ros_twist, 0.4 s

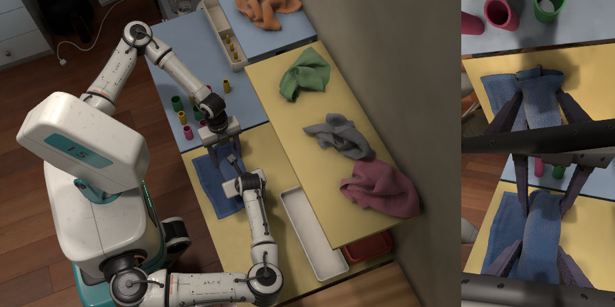R 410 83 20, -2 50 -87, 100 4 0, 75. L 406 174 18, 1 -21 -98, 100 4 0, 75. Base. Camera 267 -600 1515, 9 46 -88, 93 -35 -9

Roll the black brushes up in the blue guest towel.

right_twist: {linear: {x: -0.005, y: -0.001, z: -0.003}, angular: {x: 0.01, y: -0.03, z: 0.00}}
right_gripper: {position: 0.081}
left_twist: {linear: {x: -0.006, y: 0.000, z: -0.003}, angular: {x: 0.01, y: -0.03, z: 0.00}}
left_gripper: {position: 0.081}
cmd_vel: {linear: {x: 0.000, y: 0.000}, angular: {z: 0.000}}
